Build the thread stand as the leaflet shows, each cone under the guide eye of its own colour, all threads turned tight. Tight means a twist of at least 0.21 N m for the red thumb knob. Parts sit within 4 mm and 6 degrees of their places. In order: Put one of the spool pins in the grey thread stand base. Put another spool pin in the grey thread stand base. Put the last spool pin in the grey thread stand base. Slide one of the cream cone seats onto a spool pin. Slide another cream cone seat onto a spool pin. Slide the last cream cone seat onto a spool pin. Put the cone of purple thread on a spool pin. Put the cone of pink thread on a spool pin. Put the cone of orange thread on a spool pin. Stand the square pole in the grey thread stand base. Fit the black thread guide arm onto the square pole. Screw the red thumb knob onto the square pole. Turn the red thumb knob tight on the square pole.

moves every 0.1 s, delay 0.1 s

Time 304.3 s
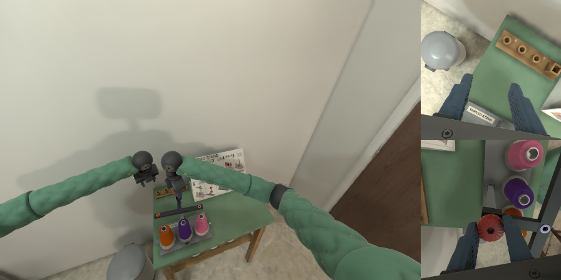C533 R458655360500600500556500417031e577637341 L412661383483596523580500560047e327609286

hold
R501499498500500500504
hold
hold
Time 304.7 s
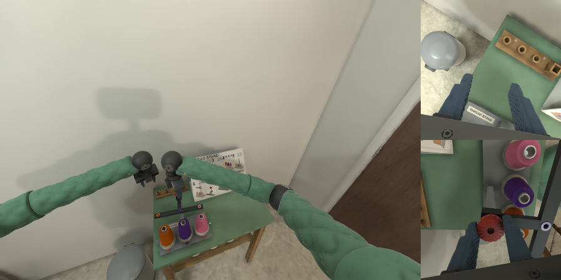C533 R458655360500600500554500416031e577637341 L412661383483596523580500560047e327609286

R501499499
hold
R501499499500507500500e498496504
R501499499500518500500e501488509
R502499499500520499500e502485510
R502499499500512499500
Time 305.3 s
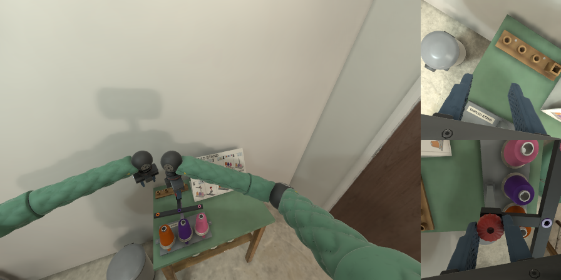C533 R458655360500600500545500411031e578634343 L412660383483596523580500560047e327608286

R502499498500504500504
hold
hold
hold
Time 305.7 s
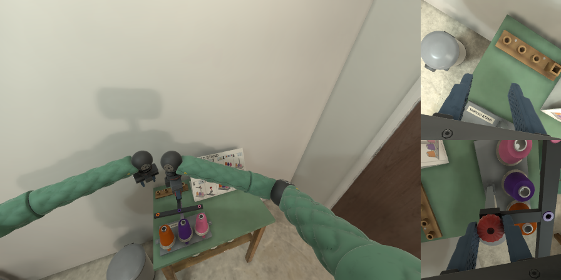C533 R458655360500600500536500407031e579632344 L412660383483596523580500560047e327608286

hold
hold
R501499499500501500512
hold
hold
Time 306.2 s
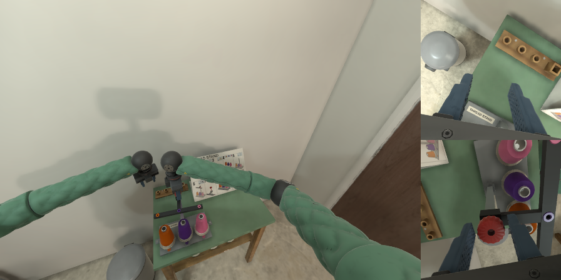C533 R458655360500600500536500407043e579632344 L412660383483596523580500560047e327608286

hold
R501494499500500500506e499491506
R501485499e501477514
R505473501500500500511e506462521
R511464503e512449524
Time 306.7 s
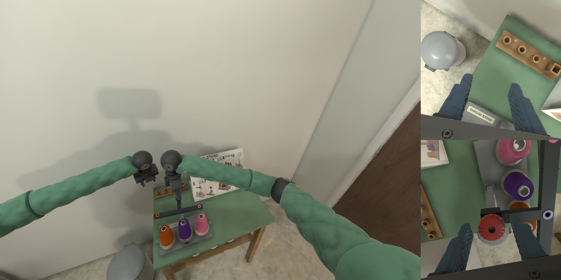C533 R458653360501600500535500406049e579628346 L412660383483596523580500560047e327608286

R522463507500500500505e522451519
R535470513e534455512
R545476517500500500503e544461505
R548479519e544469499
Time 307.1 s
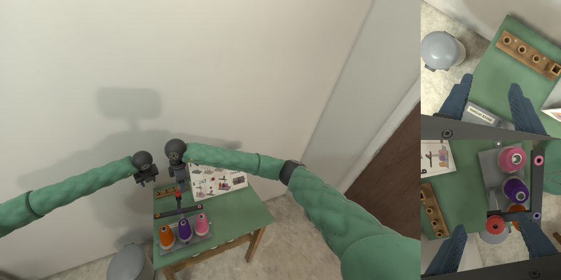C533 R466640363501600500535500406065e589609354 L412660383483596523580500560047e328608286

R541483515
R530487511499500500500
R517492506
R507497502
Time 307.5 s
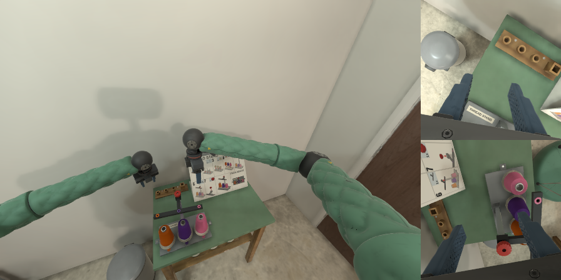C533 R482633370500600500535500406068e604600352 L411660383483596523580500560047e326608286

R502498500500500500503
R501499498
hold
hold
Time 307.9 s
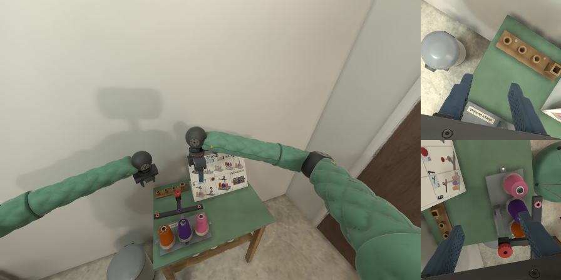C533 R484633371501600499535499406071e606599352 L411661383483596523580500560047e327608286

hold
hold
hold
hold
hold
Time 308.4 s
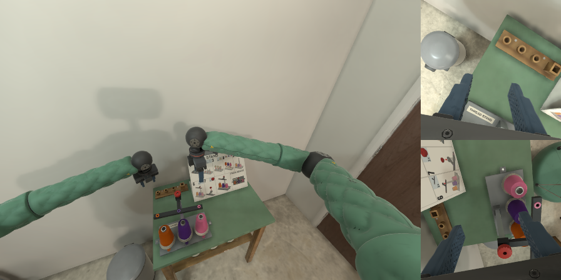C533 R484633371501600499535499406071e606599352 L411660383483596523580500560047e327608286

R500499498500498500497 L502497496501503500500
R498500497500495500500 L502496493502507500500
R494501496500491500500 L502495488503512500500
R492502495500488500497 L503494485503515500500
R490503494500485500500 L503494483504518499500
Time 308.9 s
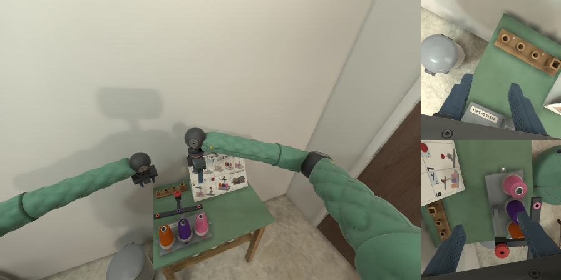C533 R482633370501600499542499409068e605599352 L412660380485595526585499553047e324607283

R489503493500484500500 L504493482505519499500
R489503494500484501500 L504493482505519499500
R490503494500484501496 L504493482504519499500e488486483
R490503494500484500500 L504493482504519499500e489485483
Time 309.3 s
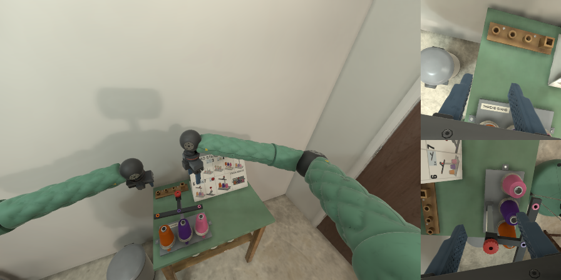C533 R478635368501600499561499421065e601599354 L413658374494593535596495528047e319602274

R489503494501483500500 L504493482505519499500e489485481
R489502494501484500500 L504494481505519499500
R489503493500484500496 L504493481505519499500
R489503493500484500500 L505492481505519500500
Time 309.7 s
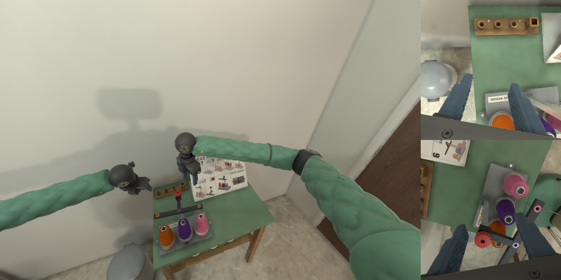C533 R473637366501600500578499437061e597599355 L414655367506591541600493501047e313594265

R489504494500484501500 L505493481504519500500
R489504494500483501500 L505494480504519499500
R490503494500484500496 L504493481504519499500
R490503494500484500500 L504493481505519499500
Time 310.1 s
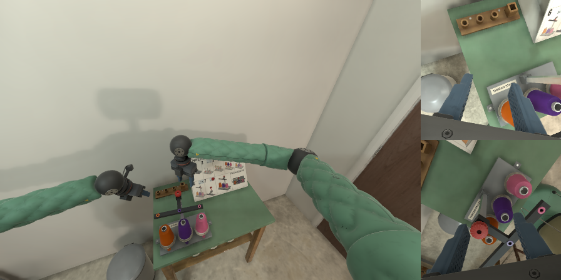C533 R468639364500600500590500457057e593598357 L416653359518588544596493474047e309588256

R489503493500484500500 L504493480505519499503
R489503493500484500500 L504493480504519499500
R490503494500484501496 L504493480504519499500
R491503495500485501500 L505494480505519499500
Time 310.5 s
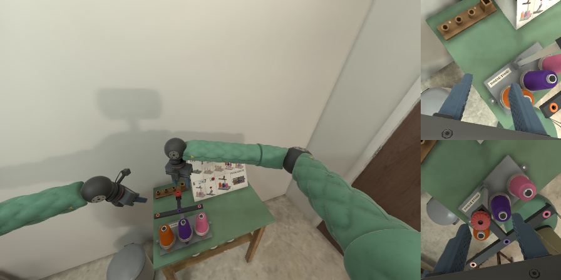C533 R463641362501600500598499479053e588598358 L417650352531585543585495448047e306580247

R492503495500487500500 L506494480505519499500
R493504495500490500500 L509495480504519499500
R495506497500492500500 L513497480504519499500
R497511498500494500500 L520501481503519498500
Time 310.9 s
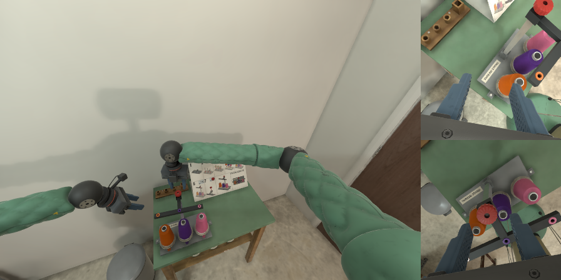C533 R459643360500600500600500498049e585598359 L419649344543582538568498427050e305574240

R499515498500496500500 L527504482503519497500
R500518497 L532508483502518497500
R500518498 L532509484502516497500
R501517499 L530510488501513498500e505520520
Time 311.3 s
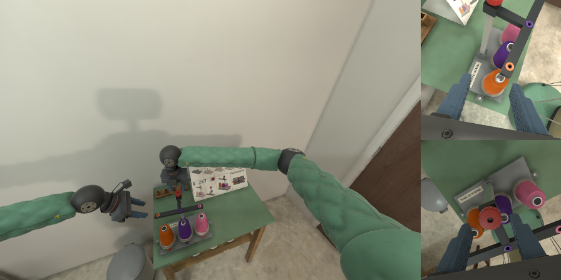C533 R458649360501600500600499504049e584600359 L429651337555579529546500411050e305577242

R501514499500500501460 L524511493501508498500e506518519
R501508499500500501460 L520513498500504499500e507520519
R501502498500500500460 L517515501500502500500e507521518
R501499498501500500460 L516516502e507520518
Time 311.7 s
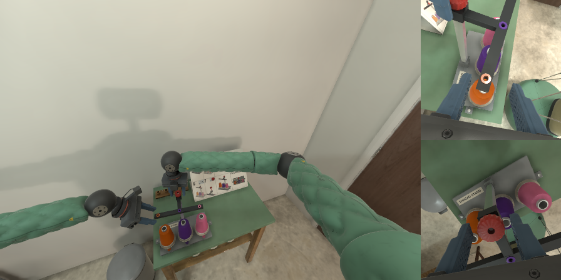C533 R458655360500600499600500504046e584604357 L439656334561577522534500406050e307585249

R501498499500500500490 L513513502
R501498499500500500490 L509508501
R501498499500500500490
hold
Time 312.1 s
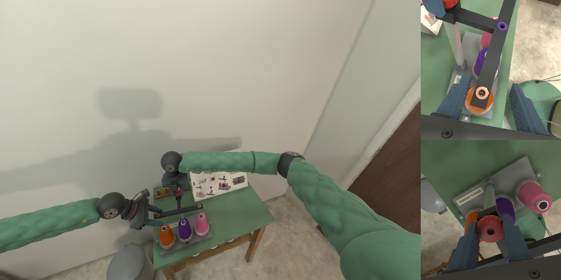C533 R458655360500600499600500505030e584604357 L444662335561577521533500406050e310591254

hold
hold
hold
R501498499500477500500
R501498499500455500500
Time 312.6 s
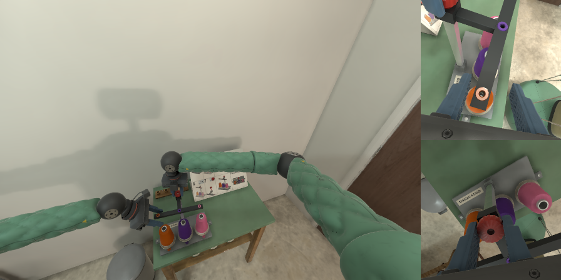C533 R458655360500600500600500505030e584604357 L444662335561577521533500406050e310591254

R501498498500444500500
R501498498500446500500
R501498498499465501500
R501498499499486501500
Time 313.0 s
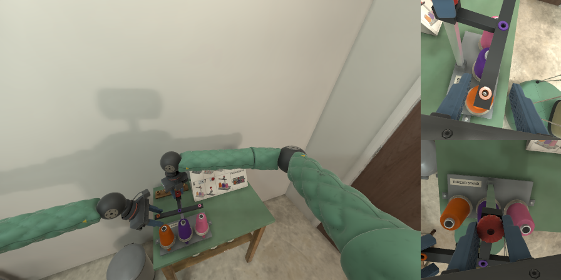C533 R458655360501600500574499567030e584597360 L444662335561577521533500406050e310591254

hold
hold
R501498499499489501500
R501498498499480501500
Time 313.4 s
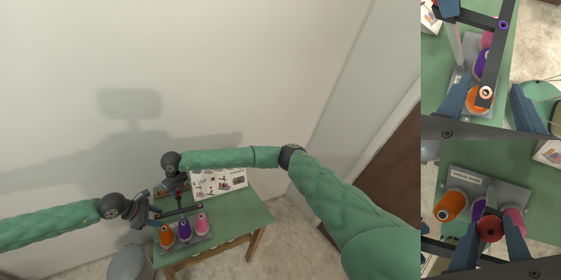C533 R458655360501600500565500576030e584595360 L444662335561577521533500406050e310591254

R501498498499484501500
hold
hold
R501498498499500501504 L501498499500500500493
